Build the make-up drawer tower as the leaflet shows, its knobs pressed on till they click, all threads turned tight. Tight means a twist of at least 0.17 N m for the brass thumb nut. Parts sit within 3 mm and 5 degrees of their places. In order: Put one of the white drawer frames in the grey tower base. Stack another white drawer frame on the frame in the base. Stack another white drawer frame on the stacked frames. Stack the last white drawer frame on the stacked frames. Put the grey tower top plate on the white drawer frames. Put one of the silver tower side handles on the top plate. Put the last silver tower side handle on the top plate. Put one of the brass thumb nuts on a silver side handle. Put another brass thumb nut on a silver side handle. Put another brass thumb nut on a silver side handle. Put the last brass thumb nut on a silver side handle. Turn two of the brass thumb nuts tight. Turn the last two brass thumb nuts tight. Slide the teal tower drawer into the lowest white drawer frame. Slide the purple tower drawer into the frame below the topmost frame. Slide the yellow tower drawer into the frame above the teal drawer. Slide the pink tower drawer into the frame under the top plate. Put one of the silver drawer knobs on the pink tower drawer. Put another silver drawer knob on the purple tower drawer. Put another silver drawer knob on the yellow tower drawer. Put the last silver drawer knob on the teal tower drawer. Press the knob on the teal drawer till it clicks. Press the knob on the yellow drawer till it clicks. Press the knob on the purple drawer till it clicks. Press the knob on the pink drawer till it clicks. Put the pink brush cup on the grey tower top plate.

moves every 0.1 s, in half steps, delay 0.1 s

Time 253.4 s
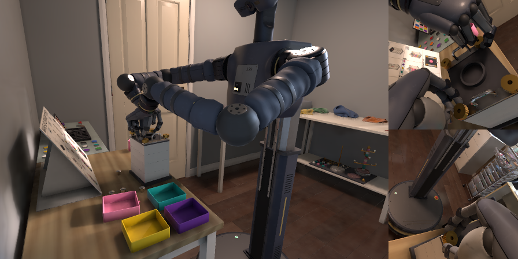C516 R456564476500600500598500483016t514531623i524561625m506563625r490543556l478542551e462511548 L455564440500600500568501426000t505451617i524444624m507446623r490457556l478458551e526530365

Rt506520493i498488495m500490496 Lm499510495
Rt502507499i499496499m500496499 Lt509497500i498508497m499507497r500501502l500501501
Rt500499500i500501500m500501500 Lt506509504i499499499m499500499r500502506l501502505
Rt501498500i500502500m500502500 Lt504517506i500493500m500495500r500501506l500501506
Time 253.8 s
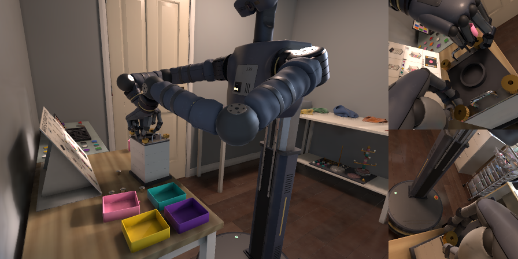C516 R456564476500600500598500483016t514531623i524561625m506563625r490543556l478542551e462511548 L455563440499600500567501426000t507450617i524445625m506443625r490457556l478458551e525529365

Rt501497500i500503500m500503500 Lt504518506i500492501m500495500r500502508l501502507
Rt501496500i500504500m500503500 Lt506519506
Rt501494500i499508500m500505500r500498503l501498502 Lt509517506i500498501
Rt501496501m500503500r500499503l500499503 Lt511516505l500500501
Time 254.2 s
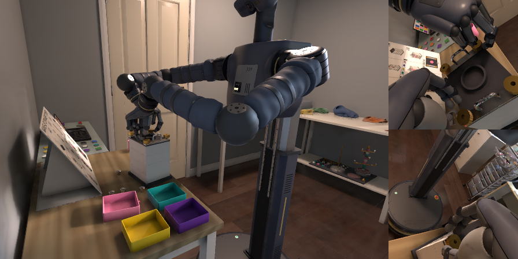C516 R456564477500600500598500482023t514528624i524564625m506567625r490543556l478542551e462511548 L455563440499600500567501426007t508460621i523438625m506438625r490460565l479461559e525529365

Rr500498506l501498506 Lt512515504
Ri500501500l500499504 Lt513513503
R502498501 Lt514511502
R502492501r500500502l500500502 L507504503t515508501
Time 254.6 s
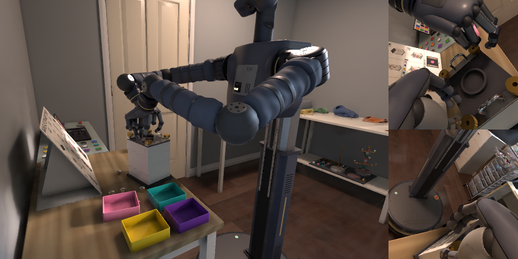C516 R456564477500600500598500482032t515523624i523571625m506570625r490541562l479540556e462511548 L454562439499600500567501426018t510471624i523438626m506438625r490460566l479461560e525529365

R502486501r500500502 L509498505t515505501
R503474500r500500502 L509484505t514502500
R502464501r500500502l501500501 L506468502t509497500
R502460501l501500501 L503460500t505496499
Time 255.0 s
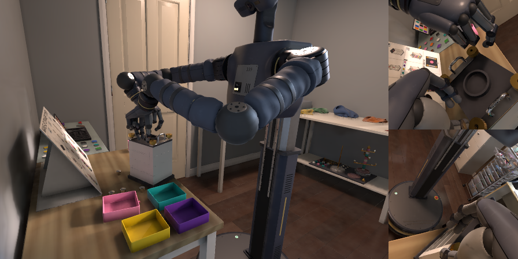C516 R456561477500600500598500483032t515523625i524570625m506570625r490541564l478539558e462510548 L455561439500600500567500426025t520478626i523438626m506438625r490460566l479461560e525528365

R502462501 L500460500t495494499e490474497
R500470500r500499501l500500501 L500470500t491494499
R498482499 L498482499t491495499
R500492500
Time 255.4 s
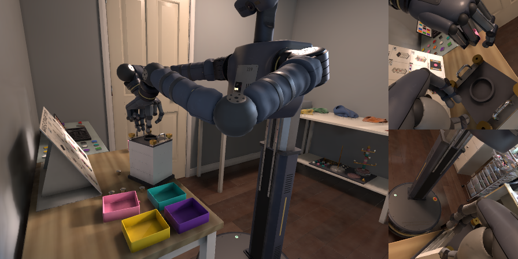C516 R456553477500600500598500482032t515523625i524570625m506570625r490541566l479539559e462507549 L456553440500600500567500426019t520472625i523438626m506438625r490460566l479461560e523524364

L500498500
hold
hold
R500500497500496500500 L501500498500496500500
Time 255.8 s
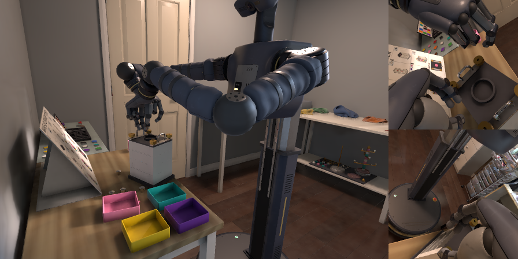C516 R456552477500600500598500482032t515523625i524570625m506570625r490540566l479539560e462507549 L455552440500600500568500426017t515469624i523438626m506438625r490460566l479461560e523523364

R498502496500492500500t500501500e495494491 L501500498500490500500t500504500i500495500m500495500
R498502493500486500500i500499500 L505500497500482500500t500506500i500493500m500493500
R498502493500478500500 L508502496500474500500
R497504490500472500500 L511502496500468500500
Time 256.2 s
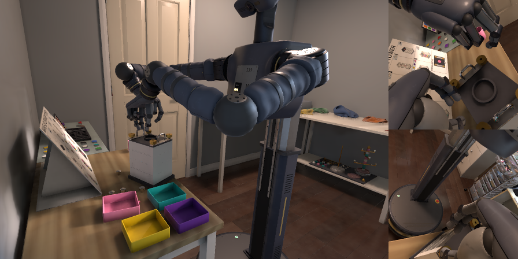C516 R456552476500600500600500490031t515524625i524570625m506570625r490540566l479539560e461506547 L456552439500600500574500433026t515473624i523432626m506433625r490460566l479461560e524524364

R496506489500468500500 L511502496500464500500
R494506488500464500500 L510502497500462500500
R496506486500464500500e487486462 L510504497500462500500
R494506488502464501500e487474462 L511504496498462499500
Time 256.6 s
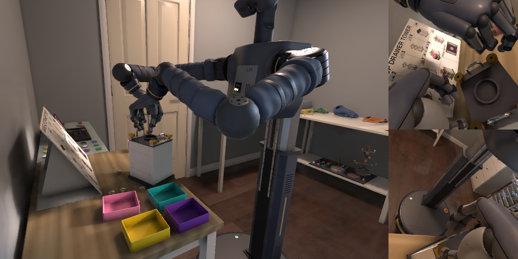C516 R455554474501600500599500515030t515524625i524569625m506570625r490540566l479539560e458507540 L458553438500600500589500455029t515475624i523431626m506431625r490460566l479461560e525525363

R496504489502466501500e489470466 L511502496498462499500
R497504490500470500500e491474467 L511502496500462500500
R497502490500474500500e495476478 L511504496500462500500
R497502495499482502500e495478481 L510502497500460500500
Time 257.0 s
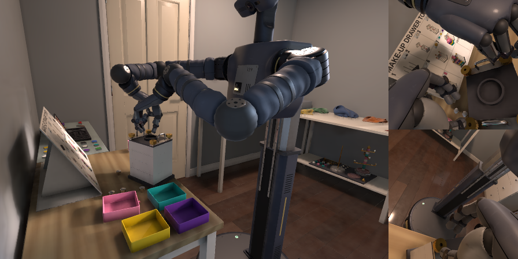C516 R454555471500600500593500537030t515524625i524569625m506570625r490540566l479539560e456502532 L460554437500600500598500482029t515475624i523431626m506431625r490460566l479461560e524527365

R498502496500490500500 L511504499500462500500
R498500499500496500500 L510502497500462500500
L510502497498462499500
L511502496498462499500e485494519
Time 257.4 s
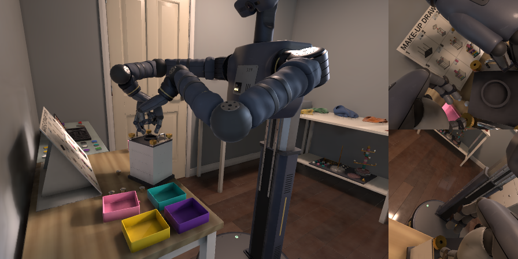C516 R454555471500600500590500544030t515524625i524569625m506570625r490540566l479539560e455499529 L462554437500600501599500510029t515475624i523431626m506431625r490460566l479461560e522529368

L511504496500462500500e481474511
L508502496500466500500e479466507
L508502496500470500500e481468508
L505500497500478500500e487476507
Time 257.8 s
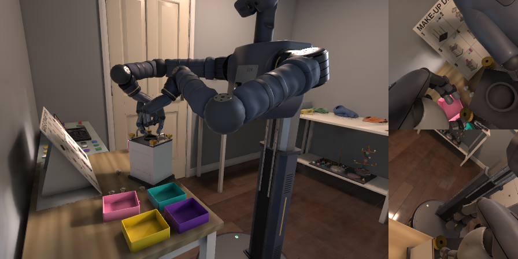C516 R454555471500600500590500544030t515524625i524569625m506570625r490540566l479539560e455499529 L464555436500600500593500536029t515475624i523431626m506431625r490460566l479461560e519525371

L504500498498488499500
L503500500498494499500e493490505
L500500500500498500500e497492500
hold
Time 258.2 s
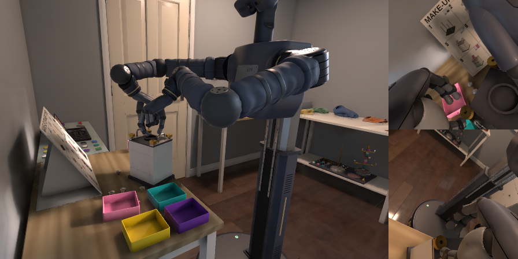C516 R454555471500600500590500544030t515524625i524569625m506570625r490540566l479539560e455499529 L465555436500600500590500544029t515475624i523431626m506431625r490460566l479461560e517521372

hold
R500520500 L503520500e501496496
R500538500 L503538500e502492491
R502542501 L500542500e502498494
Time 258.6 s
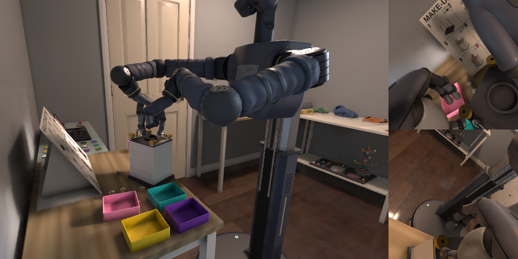C516 R454558471500600500590500544030t515524625i524569625m506570625r490540566l479539560e455499529 L465558436500600500590500544029t515475624i523431626m506431625r490460566l479461560e517521372

R500532500 L498532499
R500518500 L500518500
L502506501
hold
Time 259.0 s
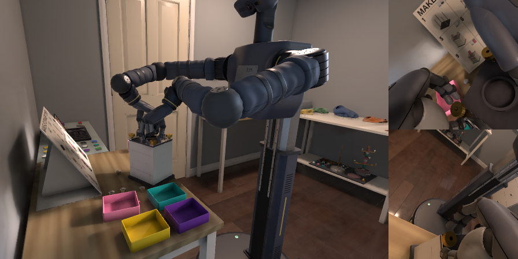C516 R453563471500600500590500544030t515524625i524569625m506570625r490540566l479539560e455503529 L465563436500600500590500544029t515475624i523431626m506431625r490460566l479461560e517521371

R502500501
Rt500501500 Li500501500
Rt500506499i500498499m500497499r500500499l500500499 Lt500495499i500503499m500502499
R499500502t500503500i500497500m500497500r500501500l501500500 L501500498t500497500i500504500m500503500
Rt500505500i500496500m500495500 Lt500496500i500505500m500504500
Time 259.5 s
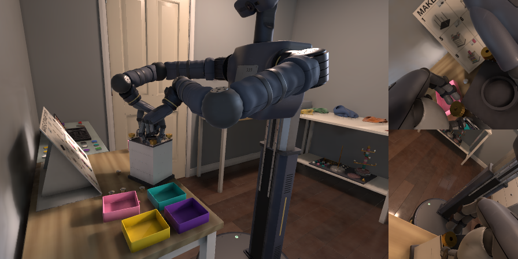C516 R454564471500600500590500544027t515527624i524568625m506569625r490540566l478539559e456503529 L465564436500600500590500544026t515473624i523433625m506432625r490460566l479461560e517521371

Rt500499500 Lm500504501
Ri500496500m500495500 Lt500497500i500505500m500505500
Ri500496500m500495500 Lt500502500i500501500m500505500
Rt500499500i500496500m501498500 Lm500505500
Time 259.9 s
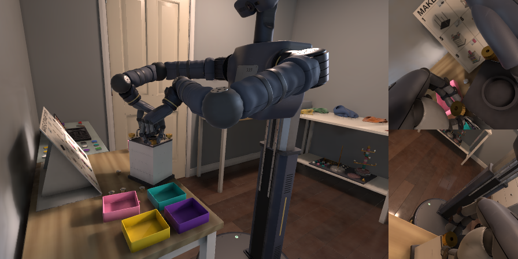C516 R453564471500600500590500544022t515527624i524564625m506564625r490541566l479539560e456503529 L465564436500600500590500544020t515471624i524436626m506437625r490460566l479461560e517521371

Ri500495500m500501500 Lt500496499i500504499m500502499
Rt500501500i500499500m500498499 Lt501488497i499508498m500505497r500500498l500499498
Rt501509498i499497499m500495498r500500499l500500499 Lt502481495i499511497m499508496r500500497l501500497
Rt501515496i499494497m500492497r500500497l500500497 Lt501484496l501499497
R500500500500504500500t500508498i499496498m500495498 L502500501500506500500r500500497l501499497
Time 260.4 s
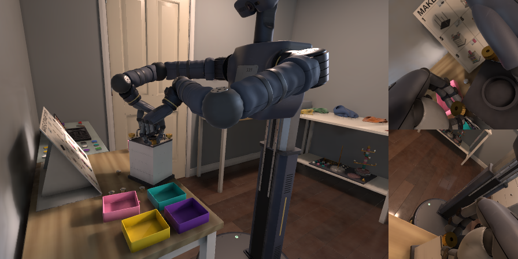C516 R454564471500600500590500544020t515528624i524562626m506563625r490541566l479539559e456503529 L465564435500600500590500544017t515470624i524437626m506438625r490460564l478461558e517521371

R500500500500530500500t500509498i499496499m500494498r500500497e503498518 L500500500500530500500i498510497r500500497
R501498498500560500500t501510498i499495499m500493498r500500497l501500498 L500500500500558500500t502485495l500500498
R500498500500574500500t501512497i499494498m499492497l501500498 L500500500500574500500t501484495i498510497r500500497l500500498
R500500500500576500500t503511497r500500497l500500498e515500558 L500500500500578500500t500483494i498511496l500500498
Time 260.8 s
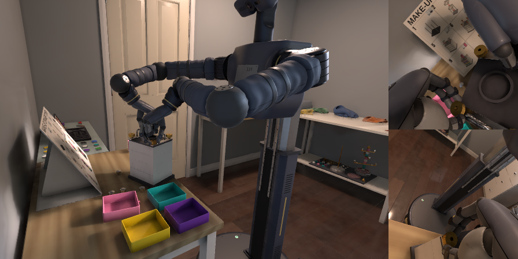C516 R454564471500600500597500523018t514529624i524561625m507563625r490540562l479539556e456503533 L465564435500600500597500524016t517470624i524437626m505440625r490460561l479460555e520520366

R500500500497576500500t505513496i499494498m499491496r500500497l500500498 L499500502500576500500t497483494i498512496r500499497l500499498
R500498500497572500500t505511497i499496499m500493497r500500498 L499498502502572501500t496487496i498510497m501504498
R500498500498546499500t503503499i499498499m500498499r500500501l501500500 L500498503502546501500t497496499i500504499m500501500r500500501l500500501
Rt501498501i499500500m500502501l500500501 L500498503502518501500t500501500i500501500m500497501e506492492
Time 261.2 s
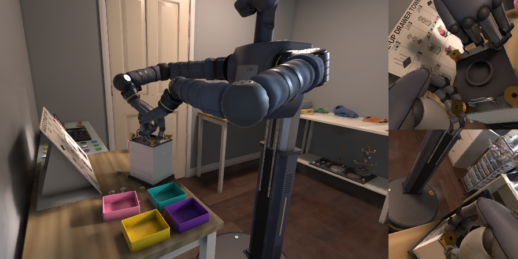C516 R454564471500600500595500470016t510530623i524562625m506561625r490540559l479540554e460503545 L465564435500600499595500470015t520469624i524435626m505443624r490459558l478459552e527516357

R500498503500502500500t502497501i500501500m500504501 Lt500503500i500499500m500495501
Rt502496500i500502499m500505500l500500501 Lt499504500i500498500m500494501
R502500501t501496500i500503500m500505500 Lt499504500i500496500m500495500
Rt500498500i500503500 Lt498504500i500496499m500492500r500500502l500500502
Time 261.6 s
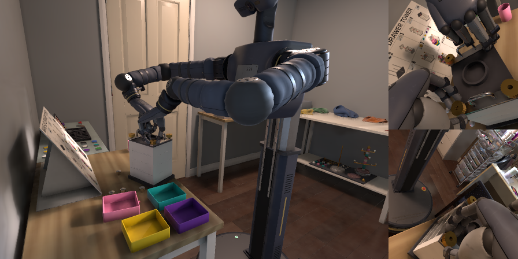C516 R454563471500600500593500463022t511527624i524563625m506565626r491540561l479540555e461503547 L465563435500600500593500462021t520472624i524434626m505438625r490460559l478460554e528515356

Rt501499500i500504500m500503500r500500502l500500502 Lt497502500m501494500r500501503
Rt502500500i500503500 Lt497501501
Rt503500501r500500502l500499502 L500500500t497500500r500500502l500500502
R500500500500496500500i500502501r500500502l500500502 L500500500500494500500t498500500r500500502
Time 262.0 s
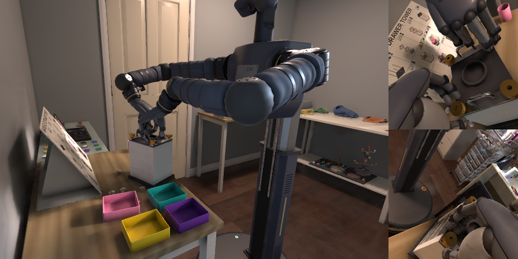C516 R454563471500600500593500463028t512525624i524567625m506569625r491540562l479539556e461503547 L465563435500600500593500463030t517476624i524430625m506431625r490461562l478460556e528515356

R500500500500470500500 L502500501500470500500i500501500r500500502l500500502
R500500500500440500500t501500500r500500502l500500502e482496449 L502500501500442500500r500500502
R498500499500426500500r500500502 L500500500500426500500r500499502l501501502e466516542
R498500499500424500500 L498500499500424500500
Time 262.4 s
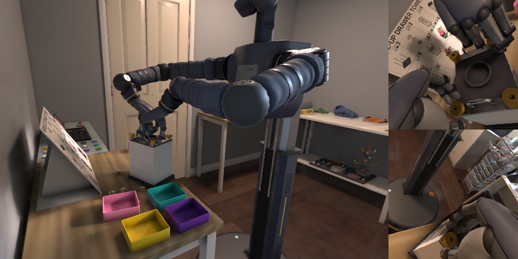C516 R454564471500600500599500484030t515525625i524569626m506570625r491540564l478539559e459503542 L465564436500600500599500483030t515475624i524431625m506431625r490460564l478460558e526517358

R500500500502424501500 L502500501500424500500
R502500501502430501500e490492451 L502498501498428499500e462514557
R500498500500456500500 L502498501498454499500
R500498500500484500500
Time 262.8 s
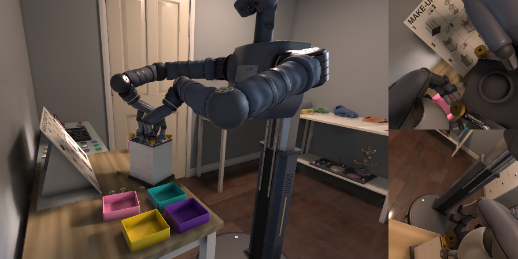C516 R454564471500600500593500537030t515525625i524569626m506570625r491540566l478539559e456503530 L465564436500600501593500537029t515475624i524431625m506431625r490460566l479461559e519521369

hold
L501500498499500502500
R501500498500500500500
L500500500
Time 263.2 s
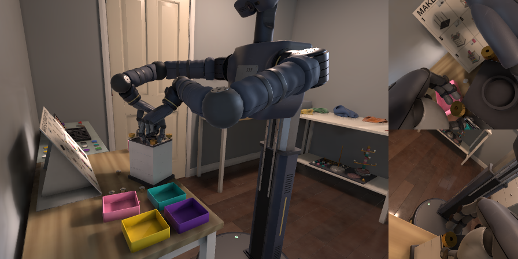C516 R453563471500600500590500544030t515525625i524569626m506570625r491540566l478539559e455502529 L465563436500600500590500544029t515475624i524431625m506431625r490460566l479461559e517521371

Rt500501500i499498500 Lt500498500i500502500m500502500
Rt500506499i499496499m500498499r500500499 Lt500496500i499502500m500501500
Rt500502500i500498500m500498500r499500500 Lt500499500i500501500
Lt500494499i499503500m500502500
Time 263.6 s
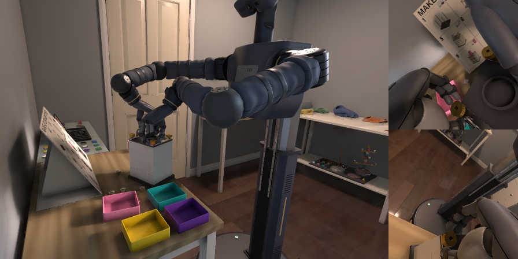C516 R454563471500600500590500544028t515526624i523568626m506569625r491540566l478539559e455502529 L465564436500600500590500544027t515474624i524432625m506432625r490460566l479461559e517521371

Ri500497500m500497500r500500501 Lt500498500i500502500
Ri500494500m500495500 Lt500497500i500504500m500504500
Lt500503500i500504500m500504500
R499500502i500495500m500496500 Li500502500m500504500
